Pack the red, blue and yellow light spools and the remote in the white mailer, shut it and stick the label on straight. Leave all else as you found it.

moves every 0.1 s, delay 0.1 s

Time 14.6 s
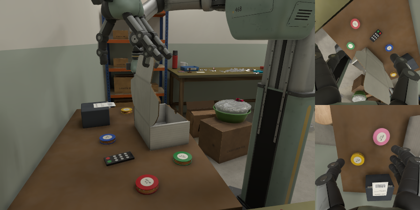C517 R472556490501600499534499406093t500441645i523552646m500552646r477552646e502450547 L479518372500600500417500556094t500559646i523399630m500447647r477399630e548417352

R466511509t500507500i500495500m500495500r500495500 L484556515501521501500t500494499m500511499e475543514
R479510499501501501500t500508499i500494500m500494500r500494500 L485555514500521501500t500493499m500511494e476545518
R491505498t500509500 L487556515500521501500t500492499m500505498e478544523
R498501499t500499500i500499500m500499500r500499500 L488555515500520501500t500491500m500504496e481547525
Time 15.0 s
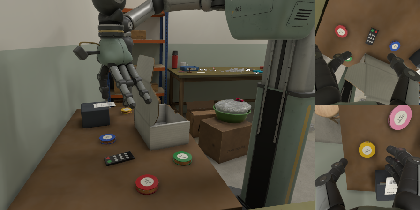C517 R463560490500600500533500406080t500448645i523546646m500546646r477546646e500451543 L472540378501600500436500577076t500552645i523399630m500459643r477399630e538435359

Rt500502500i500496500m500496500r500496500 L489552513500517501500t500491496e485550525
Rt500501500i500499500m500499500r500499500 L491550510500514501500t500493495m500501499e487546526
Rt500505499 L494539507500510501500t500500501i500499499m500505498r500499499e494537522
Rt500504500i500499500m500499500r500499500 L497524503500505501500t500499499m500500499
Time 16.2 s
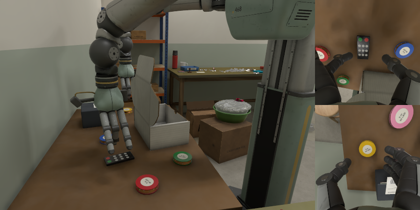C517 R463560490500600500533500406072t500454645i523544646m500544646r477544646e500451543 L467564383500600500456500590062t500541639i523397629m500461641r477397629e533456370

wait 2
L502499499
R501499500
L502499498500495500500t500499500m500501500
L502500495500485500500t500496499i500503502m500507499r500503502
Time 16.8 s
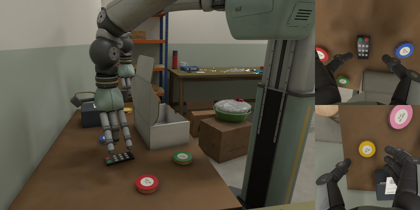C517 R463559491500600500533500406072t500454645i523544646m500544646r477544646e500451543 L467564383500600500453500588062t500540639i523397629m500461641r477397629e533456370

L503501492500474500500t500499500i500501500m500501500r500501500
L503501490500465500500t500496499i500502502m500506499r500502502
L502501489500459500500t500493499i500503503m500510498r500503503
L502502489500457500500t500492498i500506505m500512497r500506505
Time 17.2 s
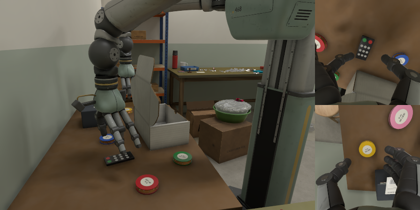C517 R463559490500600500533500406072t500454645i523544646m500544646r477544646e500451543 L467565379500600500417500556050t500536638i523399631m500468640r477399631e534460368

L502502488500457500500t500503499i500498498m500494499r500498498
L502501489500457500500
L502501490500456499500
L502502492501457499500t500504500
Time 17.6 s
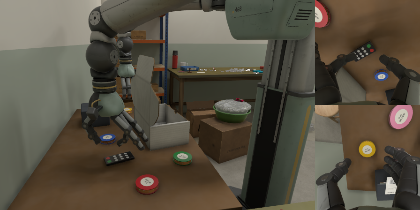C517 R463559490500600500533500406072t500454645i523544646m500544646r477544646e500451543 L467566375500600500400500502054t500537637i523399630m500465639r477399630e535465367

L502501496500456500500
L503501498500456500500
L503501500500457500500
L503502502500456500500
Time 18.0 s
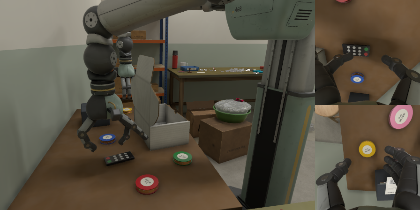C517 R463559491500600500533500406072t500454645i523544646m500544646r477544646e500451543 L467567373500600500425500434059t500539637i523398629m500463639r477398629e536469368

L504502505500457500500
L505504507500457499500
L506505508500457499500
L506507509500457500500
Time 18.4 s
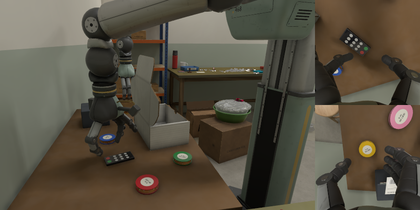C517 R463559490500600500533500406072t500454645i523544646m500544646r477544646e500451543 L468569376500600500473500404059t500539637i523398629m500463639r477398629e537473369

L507509508500457500500
L508511509500457500500
L509515509500466500500
L509520508500481500500
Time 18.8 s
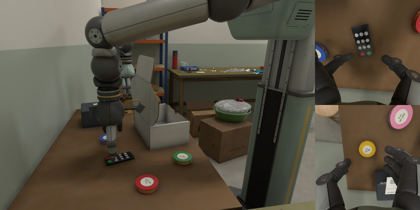C517 R463559490500600500533500406072t500454645i523544646m500544646r477544646e500451543 L470575380500600500540500408059t500539637i523398629m500463639r477398629e538478369

L507520506500493500500
L505516504500498500500
L505512502t500497496m500502496
L503509500t500496498i500501501m500504499r500501501
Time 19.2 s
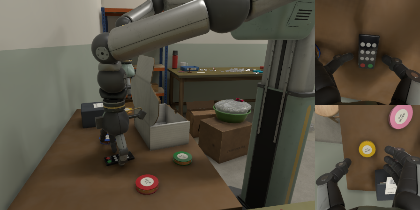C517 R463559491500600500533500406072t500454645i523544646m500544646r477544646e500451543 L472582382500600499546499411058t500539636i523398629m500463638r477398629e539482373

L503510500t500492497i500503503m500510498r500503503
L503511500t500489497i500506505m500515497r500506505
L504512499t500489498i500506505r500506505
L504510500501500500500t500492498i500506505m500510498r500506505
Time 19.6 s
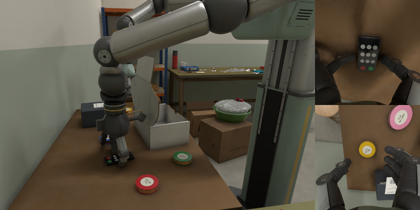C517 R464559491500600500533500406072t500454645i523544646m500544646r477544646e500451543 L472583382500600499546499411042t500533631i523402633m500473633r477402633e538482375

L504508500t500490495i500506505m500509493r500506505
Lt500491496i500507505m500509494r500507505
Lt500486497m500514494
hold
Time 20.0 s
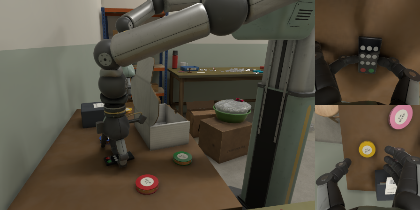C517 R463559490500600500533500406072t500454645i523544646m500544646r477544646e500451543 L471584382499600502546502411034t500528627i523403634m500476630r477403634e539483374

hold
L505503500
L505500499
L505497499
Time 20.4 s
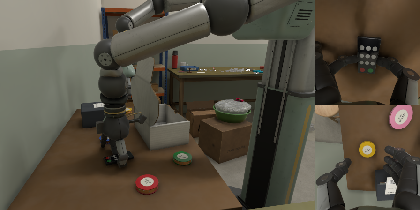C517 R463559491500600500533500406072t500454645i523544646m500544646r477544646e500451543 L471584382499600501546502411034t500526629i523405635m500474631r477405635e539483373

L504491498t500490497i500507504m500516493r500507504
L502482495
L499472493i500507504r500507504
L498459489500499500500i500507504r500507504
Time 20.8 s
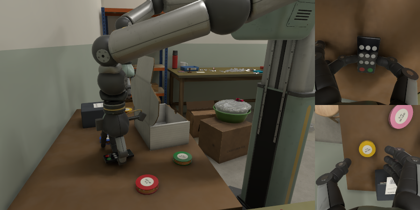C517 R463559491500600500533500406072t500454645i523544646m500544646r477544646e500451543 L471579381500600500546500411034t500526630i523412639m500474631r477411639e539480369

L500449486
L505443487500499500500t500490496i500506503r500506503e501467473
L511441491i500506503r500506503e503458470
L518440495e505451470
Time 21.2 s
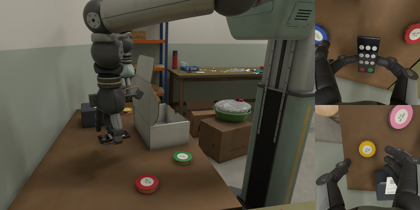C517 R463559490500600500533500406072t500454645i523544646m500544646r477544646e500451543 L472553376499600500547501412034t500526629i523420644m500474631r477420644e541466356

L523443499e509451473
L527444501e512451476
L529446503500500499500e512451483
L531445506e515446486
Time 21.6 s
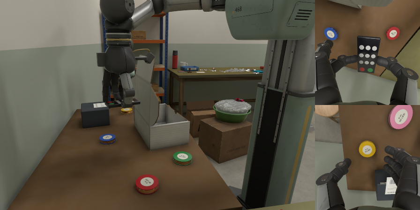C517 R463559491500600500533500406072t500454645i523544646m500544646r477544646e500451543 L481532376499600500547500412034t500526629i523422645m500474631r477422645e546444343

L533449508e517445491
L536451512e520443495
L538456517e521445500
L543464525500501499500e522446505
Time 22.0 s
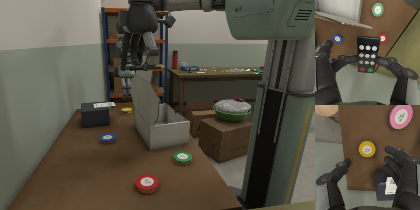C517 R463559490500600500533500406072t500454645i523544646m500544646r477544646e500451543 L497508381499600500548500412034t500526629i523422645m500474631r477422645e556420340

L545478531500502499500e517460508
L540497537500504499500e504482508
L533515541501506499500e489501511
L522532543501507499500e477514516
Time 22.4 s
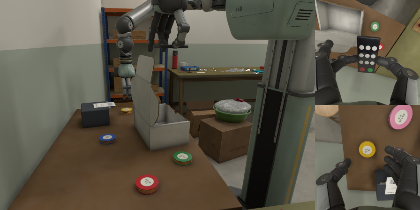C517 R463559491500600500533500406072t500454645i523544646m500544646r477544646e500451543 L515506397500600499543500410034t500526629i523422645m500474631r477422645e559410343

L512542540501506500500e470522522
L505547537501504500500
L500548534501503500500
L496550530501503500500
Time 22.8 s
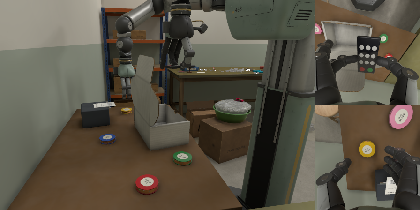C517 R463559490500600500533500406072t500454645i523544646m500544646r477544646e500451543 L517523412500600500537500407034t500526629i523422645m500474631r477422645e545421354

L492551527
L487549523500502501500
L484544518
L486533512501501501500
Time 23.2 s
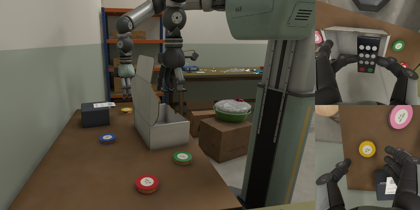C517 R463559491500600500533500406072t500454645i523544646m500544646r477544646e500451543 L511548424501600499534499406034t500526629i523422645m500474631r477422645e535437366

L491521506
L496509502
L499502500
L501499499
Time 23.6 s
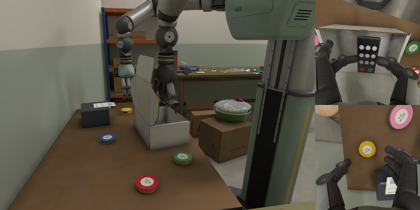C517 R463559490500600500533500406072t500454645i523544646m500544646r477544646e500451543 L508554426500600500533500406034t500526629i523422645m500474631r477422645e534442369

hold
hold
hold
L501499499
L501499498
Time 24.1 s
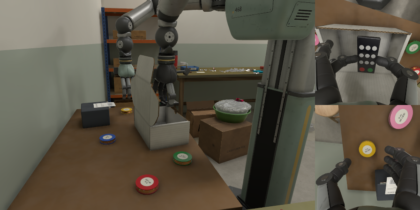C517 R463559491500600500533500406072t500454645i523544646m500544646r477544646e500451543 L508554426500600500533500406034t500526629i523422645m500474631r477422645e534442369

hold
L501499499
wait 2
R501507500t500502500i500499500m500499500r500499500 L500507495
R500516500t500506500i500497500m500497500r500497500 L499517491
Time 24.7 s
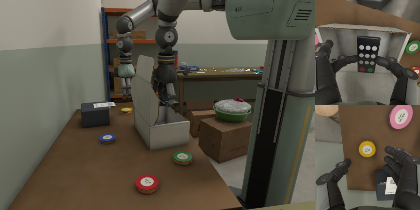C517 R463560490500600500533500406072t500454645i523544646m500544646r477544646e499452543 L508554425500600500533500406034t500526629i523422645m500474631r477422645e534442368

R499524499t500502500i500499500m500499500r500499500 L499528490
R498528499t500499500 L499535493
R499528500t500498500 L501539496
R500524500 L501537499e498526509
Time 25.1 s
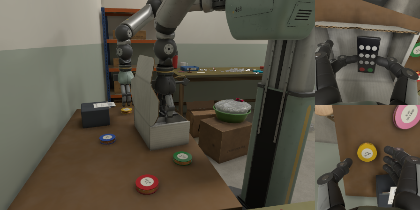C517 R462572490500600500533500406069t500456645i523543646m500543646r477543646e498459539 L507569422500600500533500406034t500526629i523422645m500474631r477422645e534453369

R501518500 L502530500
R502512500t500502500i500498500m500498500r500498500 L501522500
R502506499t500505500i500495500m500495500r500495500 L502517500e501518503
Rt500509500i500491500m500491500r500491500 L501511499t500492497m500512496
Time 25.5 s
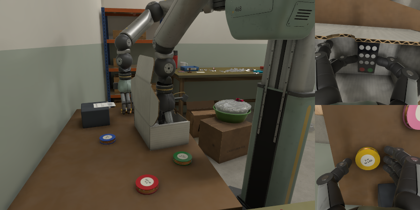C517 R462579491500600500533500406066t500457645i523541646m500541646r477541646e498462537 L507580422500600500533500406034t500526629i523422645m500474631r477422645e533461371

Rt500511500i500489500m500489500r500489500 L502506499t500497499m500504499
Rt500504500i500498500m500498500r500498500 Lt500501500m500501500
Rt500505500i500498500m500498500r500498500 Lm500500499
Rt500508498i500497499m500495499r500497499 Lt500501500m500500499
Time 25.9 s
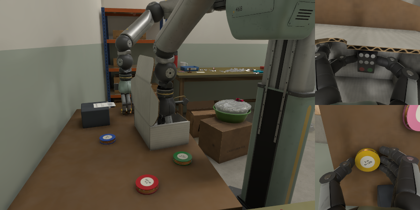C517 R462579490500600500533500406053t500464645i523534646m500535647r477534646e498462537 L507581421499600502533503406037t500527630i523421644m500472632r477421644e534462369

Rt500513497i500494499m500492499r500494499 Lt500501500
Lt500503500m500498500
Rt500512498i500494500m500488499r500494500 Lt500508500i500493497m500494500r500493497
Rm500486498 Lt500509502i500490495m500493502r500489494
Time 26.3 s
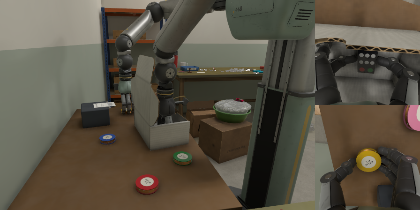C517 R462579491500600500533500406050t500468644i523528646m500536647r477530646e498462537 L507581421499600503533503406042t500530630i523419644m500470632r477419644e534462369

Rr500494499 Lt500506502i500481488m500495502r500481488
Rt500512498m500485498 Lt500504501i500482487m500498501r500484489
Lt500502501r500485488
Lt500501501i500493494m500501500r500494494
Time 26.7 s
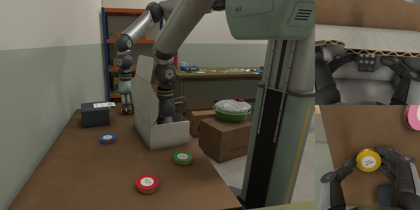C517 R462579491500600500533500406050t500468645i523526646m500535647r477529646e498462538 L507582422500600501533501406053t500536631i523401632m500465633r477401632e534462371

Lt500499500i500498498r500498498
hold
R501497500 L501497499
R502487500 L501488499
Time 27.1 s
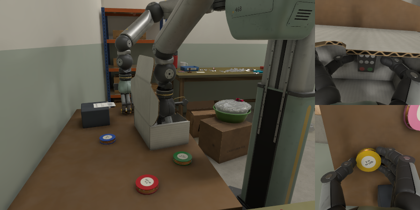C517 R462579491500600500533500406050t500467645i523526646m500535647r477529646e498462538 L507582422500600500533500406051t500535632i523398629m500466633r477397629e534462371

R505475499t500511498m500487498r500496500 L501475499
R519467499e502481511 L501460500
R534464498e506480518 L503449498
R545468491r500496499 L510446490
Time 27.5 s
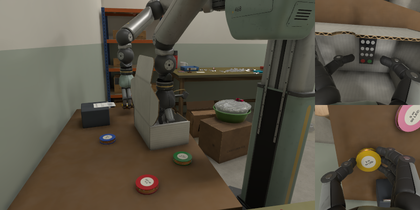C517 R467568490500600500533500406050t500467645i523526646m500535647r477529647e500454544 L507569422500600500533500406051t500535632i523398629m500466633r477397629e534451367

R549474481t500510498i500500499 L518452479e512465472
R547477468 L524466463e519471462
R540480459 L528484451e525483456
R536482453 L524495444e529491455
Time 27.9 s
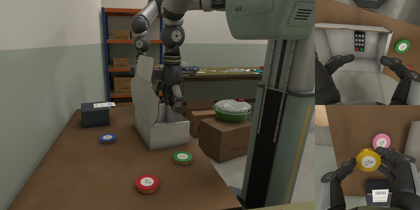C517 R487557481499600500533500406050t500467645i523526645m500535647r477529646e499451542 L515552410500600500533500406051t500535632i523398629m500466633r477397629e542439350

R534484450 L518499441e532494457
R531488448 L514503439
R530492447e487500443 L511505439e539507458
R527495445e491492436 L509506439e540512462
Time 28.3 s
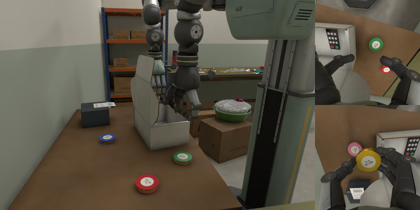C517 R501551459500600500533500406050t500467645i523527645m500535647r477529646e492450520 L523552385500600501533501406051t500535632i523398629m500466633r477397629e558439331

R522497444e497493437 L506507440e539514467
R516501446e500501442 L498507441499500500500e532514476
R509505451e503507450 L486507445
R503507463 L468507459
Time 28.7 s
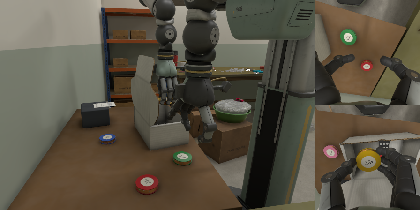C517 R509552432500600501533501406050t500467645i523527645m500535647r477529646e492449495 L522556355500600501533501406051t500535632i523398629m500466633r477397629e572444320

R499507477 L453507475
R498504491 L447506495
L452505509
L465505515
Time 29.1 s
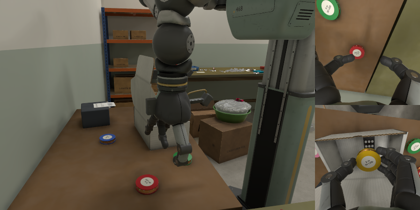C517 R508554425500600501533501406050t500467645i523527645m500535647r477529646e493451489 L503559349501600501533500406051t500535632i523398629m500466633r477397629e559447329

L481507514
L493504508
L499501503
L500499501500500501500
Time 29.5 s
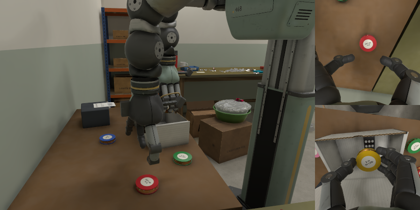C517 R508553425500600500533500406050t500467645i523527645m500535647r477529646e493451489 L495561353500600500533500406051t500535632i523398629m500466633r477397629e555450333

L501499501
hold
hold
Ri500500501 L501498502
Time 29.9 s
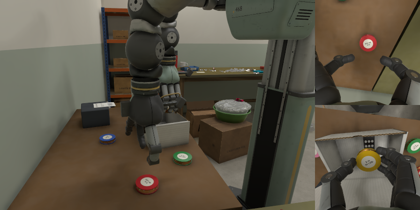C517 R508554425500600500533500406050t500467645i523527645m500535647r477529646e493451489 L495561354500600500533500406051t500535632i523398629m500466633r477397629e555450333

R500499502
L500499502
hold
hold
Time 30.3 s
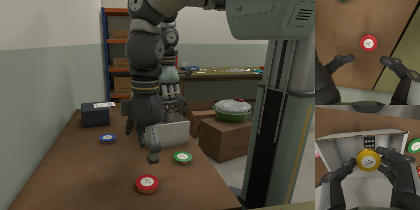C517 R508554426500600500533500406050t500467645i523527646m500535647r477529646e493451489 L495561354500600500533500406051t500535632i523398629m500466633r477397629e555450333

hold
Lt500502502i500501502m500498502r500501502
Lt500511509i500508507m500489508r500508507
Lt500523513i500518513m500475513r500518513
Lt500534511i500521514m500469511r500521514
Lt500526506i500515508m500474504r500515508
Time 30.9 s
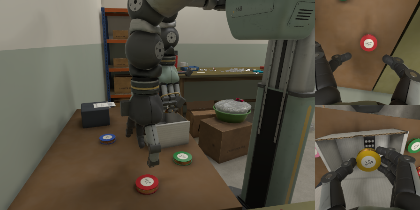C517 R508553426500600500533500406050t500467645i523527646m500535647r477529646e493451489 L495561354500600500533500406098t500557645i523416643m500441646r477415643e555450333

Lm500486500
Lt500509499i500500499m500493499r500500499
Lt500505499m500497500
Li500496497r500496497
